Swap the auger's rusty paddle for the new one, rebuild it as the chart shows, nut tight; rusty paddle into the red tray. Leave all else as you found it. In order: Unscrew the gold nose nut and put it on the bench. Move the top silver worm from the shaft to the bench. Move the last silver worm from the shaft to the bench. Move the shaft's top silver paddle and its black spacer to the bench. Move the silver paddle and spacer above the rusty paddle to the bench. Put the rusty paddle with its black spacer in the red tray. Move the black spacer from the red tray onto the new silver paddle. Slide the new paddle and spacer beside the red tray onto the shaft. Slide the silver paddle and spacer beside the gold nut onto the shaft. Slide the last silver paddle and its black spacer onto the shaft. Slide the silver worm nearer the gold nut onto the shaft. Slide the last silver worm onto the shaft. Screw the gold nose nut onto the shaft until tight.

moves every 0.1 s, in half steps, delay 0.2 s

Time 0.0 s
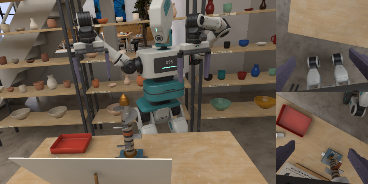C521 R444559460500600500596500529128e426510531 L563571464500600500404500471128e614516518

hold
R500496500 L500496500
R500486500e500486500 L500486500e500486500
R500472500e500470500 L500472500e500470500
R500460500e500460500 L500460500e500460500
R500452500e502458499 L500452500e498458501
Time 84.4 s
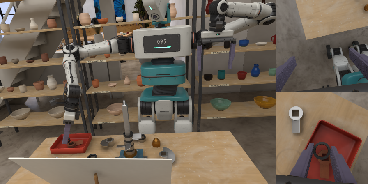C521 R396633446467594490471500596040e402534517 L588560466500600500401500513128e657503492

R459500424498466501500e516504457
R459510424498470501500e523510449
R459512429498476501500e527518451
R467516445498484501500
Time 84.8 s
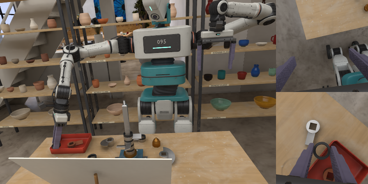C521 R387631430472594482446500584040e406535508 L588560466500600500401500513128e657504492

R476514461498492501500
R488510479
hold
R500500500
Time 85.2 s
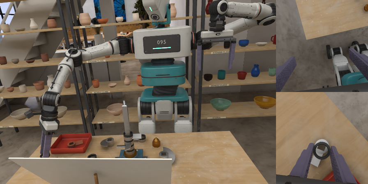C521 R381634419473594478438500578040e410539501 L588560466500600500401500513128e657504492

hold
R498502501
R496508500
R493514500
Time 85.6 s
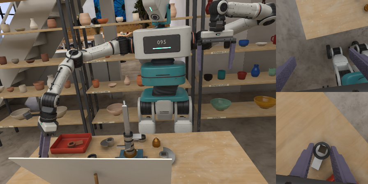C521 R380634419473594478438500578040e410539501 L588560466500600500401500513128e657504492

R494520501500502500500
R497526502
R498524501
R500516500
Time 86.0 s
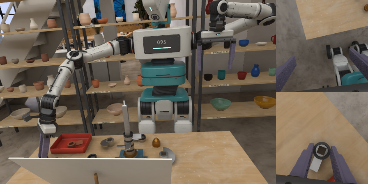C521 R379637419473594479438500579040e411541500 L588560466500600500401500513128e657504492

R500508500
R500502500
hold
hold
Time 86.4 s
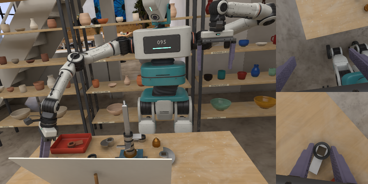C521 R379641419473594478438500579040e412543499 L588560466500600500401500513128e657504492

R500502500502500499516
hold
R500502500500500500500
hold
hold
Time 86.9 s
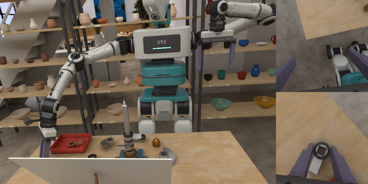C521 R379641419473594479438500579056e413543499 L588560466500600500401500513128e657504492

hold
R500502500
R500508500
R502514499
R503518501
R503514501
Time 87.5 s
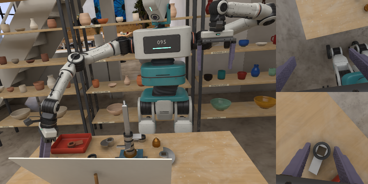C521 R379642420473594479438500579056e413544498 L588560466500600500401500513128e657504492

R500506500
hold
hold
R500500500500500500474
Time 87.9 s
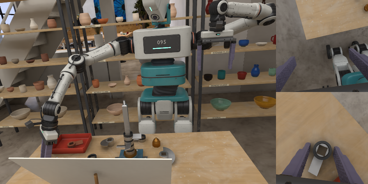C521 R379645420473594479438500579056e414546498 L588560466500600500401500513128e657504492

hold
hold
hold
hold
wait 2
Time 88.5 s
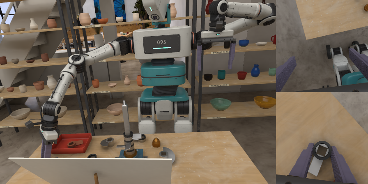C521 R379645420473594479438500579041e414546498 L588560466500600500401500513128e657504492

hold
R500484500
R503468501
R516454500500496500500
R534446498500490500500e481460519
R556440499500482500500e479450524
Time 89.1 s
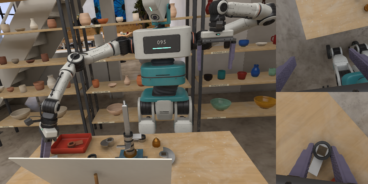C521 R381639420473594479437500578040e411542500 L588560466500600500401500513128e657504492

R571436502500476500500
R580434501500474500500
R583434502502476499500
R584434501502476499500
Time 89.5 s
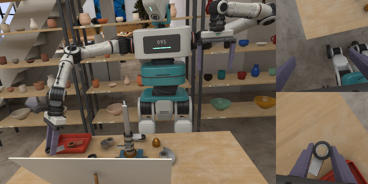C521 R395625420477594474425500566040e407532506 L588560466500600500401500513128e657504492

R583434499502476499500
R583434499502476499500
R582432500501478497500e500470504
R583432502499478498500e503470501
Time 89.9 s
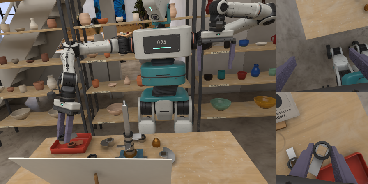C521 R411613420481594471416500554040e406528508 L588560466500600500401500513128e657504492

R583434502500478500500e508472493
R582432500502478499500
R582432500502478499500
R581432503500478500500
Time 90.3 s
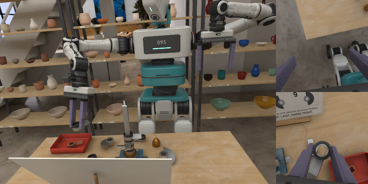C521 R429598420486594468408500539040e406522508 L588560466500600500401500513128e657504492

R581432503500476500500
R583434502502476499500
R583436502502476499500e523466477
R584436501500474500500e526464477
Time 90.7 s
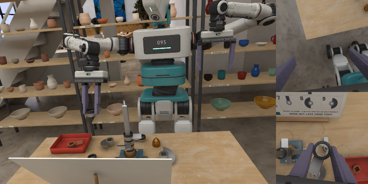C521 R450581420493594467402500520040e410515504 L588560466500600500401500513128e657504492

R587440501500470500500e530468473
R586450500500468500500e530476473
R582460497499468498500e528480474
R569480498499474498500
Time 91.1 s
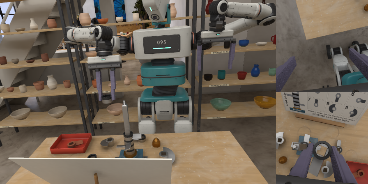C521 R469568421500594466400499498040e417508498 L588560466500600500401500513128e657504492

R552496497500480500500
R531514498502488499500
R515522498
R503514501499498498500
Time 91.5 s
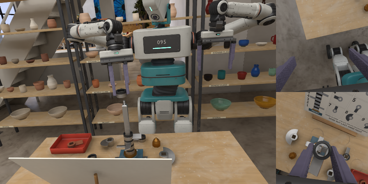C521 R480566420506594467402500483040e421506494 L588560466500600500401500513128e657504492

R501504502
hold
hold
R500514500
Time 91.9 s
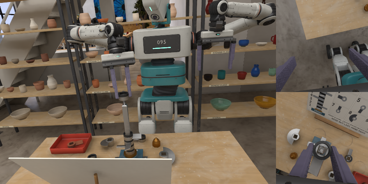C521 R481569420507594466402500481040e421508493 L588560466500600500401500513128e657504492

R500530500
R498536501
R500532500
R500532500e501506497
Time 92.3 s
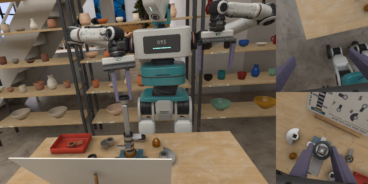C521 R481573420507594467402500481040e421509493 L588560466500600500401500513128e657504492

R501534502
R500540500
R500548500
R500560500
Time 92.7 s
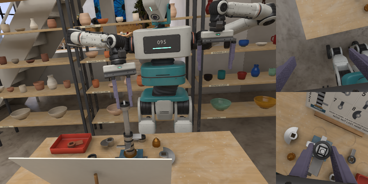C521 R481582420507594467402500481041e420513492 L588560466500600500401500513128e657504492

R500570500
R500574500e504530488
R500572500e504524491
R500560500
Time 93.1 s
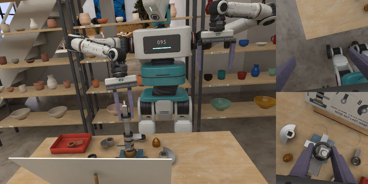C521 R481598420507594467402500481040e420519490 L588560466500600500401500513128e657504492

R500548500
R500534500
R500522500
R500510500
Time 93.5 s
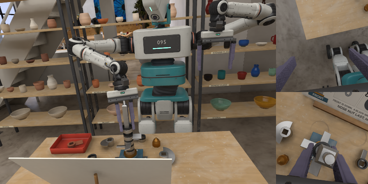C521 R481609420507594467402500481040e421524488 L588560466500600500401500513128e657504492

hold
hold
R500500500500500500525
hold
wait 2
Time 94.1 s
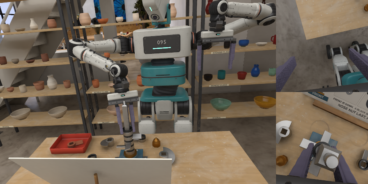C521 R481610420507594466402500481040e421524488 L588560466500600500401500513128e657504492

hold
hold
R500502507
R500504523
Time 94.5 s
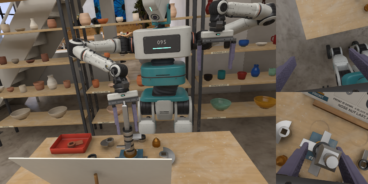C521 R481610420507594466402500481065e421524488 L588560466500600500401500513128e657504492

R499512545501506502500
R501522567503514501500
R509536581507528500500
R517548583512546500500
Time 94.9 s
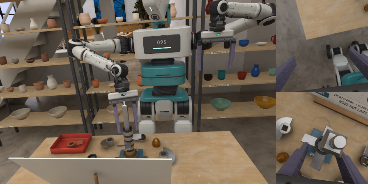C521 R481612427505594467401500485065e418525491 L588560466500600500401500513128e657504492

R524554574513562499500e535524465
R526552559515570498500
R528544546516572495500
R526536536516574492500
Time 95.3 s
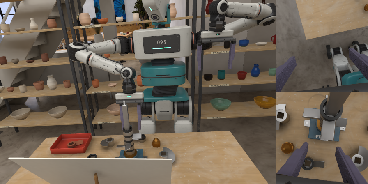C521 R485623444495597475403500522065e424531485 L588560466500600500401500513128e657504492

R522530529515574491500
R519524524512572488500
R516518519509572488500
R514514515508572486500e499520505
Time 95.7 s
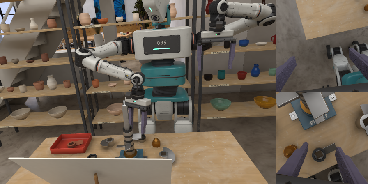C521 R490629451490599489425500566065e430537481 L588560466500600500401500513128e657504492

R512512512506564487500e493516509
R511510510503552489500e492516510
R508508509502534492500e491510508
R504502502
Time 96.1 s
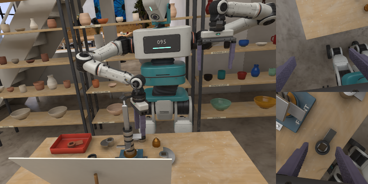C521 R493633455497600499473500596065e429543482 L588560466500600500401500513128e657504492

hold
R500500500500500500500
hold
hold
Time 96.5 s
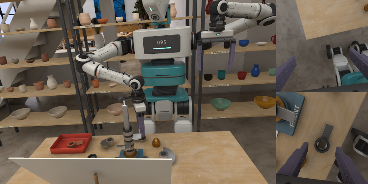C521 R494634455500600500483500599065e428543483 L588560466500600500401500513128e657504492

R500514500
R500530500
R502538499
R501540497
R500534500
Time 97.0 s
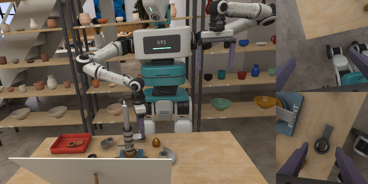C521 R494637456500600500483500599065e428545483 L588560466500600500401500513128e657504492

R500524500
R500512500
hold
hold
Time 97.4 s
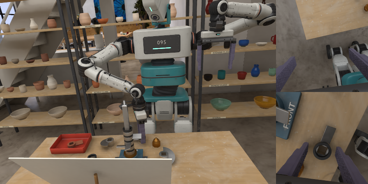C521 R494644455500600500483500599065e430549483 L588560466500600500401500513128e657504492

R500500500500500500464
hold
hold
hold
hold
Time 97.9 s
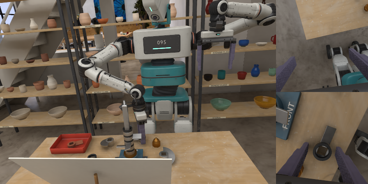C521 R494645455500600500483500599055e430549483 L588560466500600500401500513128e657504492

hold
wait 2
R500482500
R499462498
R499438494
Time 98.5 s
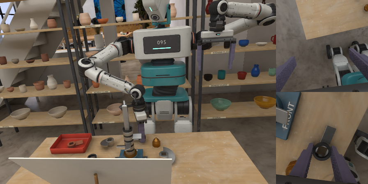C521 R494643455500600500483500599040e430548483 L588560466500600500401500513128e657504492

R497416488
R494402478e492446498
R493398469e495440496
R493398465
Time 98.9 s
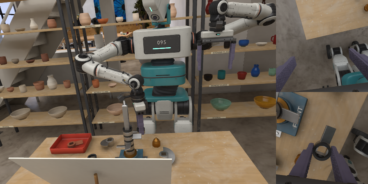C521 R493626453500600500483500599040e427540483 L588560466500600500401500513128e657504492

R492398463
R492396460
R493398462
R492400463
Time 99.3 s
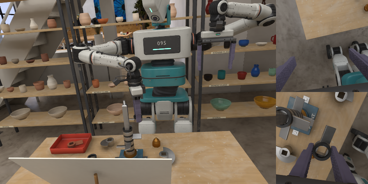C521 R492604444500600500483500599040e427529483 L588560466500600500401500513128e657504492

R492400463500498500500e512448497
R490400460
R486402457
R477414453
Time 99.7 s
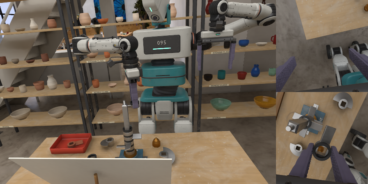C521 R490581436501600500482500598040e430518482 L588560466500600500401500513128e657504492

R472428449498498501500
R469458449
R471486452
R479510468
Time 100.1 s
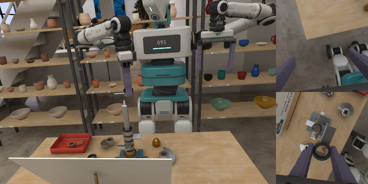C521 R485567427501600500481500598040e433513481 L588560466500600500401500513128e657504492

R489522486
R495516496
R499504498
hold
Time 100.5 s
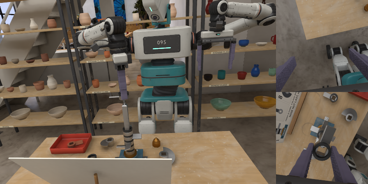C521 R481569421500600500481500598040e435515479 L588560466500600500401500513128e657504492

hold
R500512500
R500526500e497504499
R500532500
R501530502
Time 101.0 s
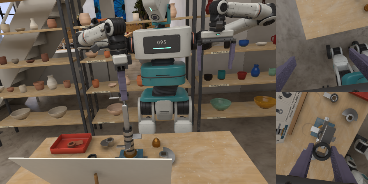C521 R481570421500600500481500598040e435515479 L588560466500600500401500513128e657504492

R501530502
R500530500
R502534499
R502538499
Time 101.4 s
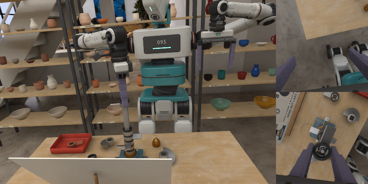C521 R481578421500600500482500598040e434518479 L588560466500600500401500513128e657504492

R502548499
R502560499
R502564499
R502562499e499524498
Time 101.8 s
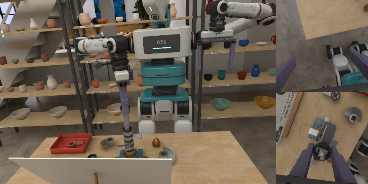C521 R481588421500600500482500598040e433524479 L588560466500600500401500513128e657504492

R502552499e502516496
R502540499
R502528499
R502518499
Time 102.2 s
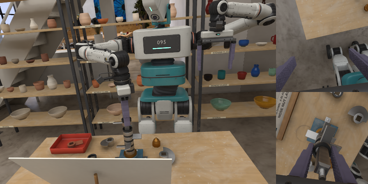C521 R481600421500600500482500598040e433528478 L588560466500600500401500513128e657504492

R502508499
hold
hold
R502500499500500500525
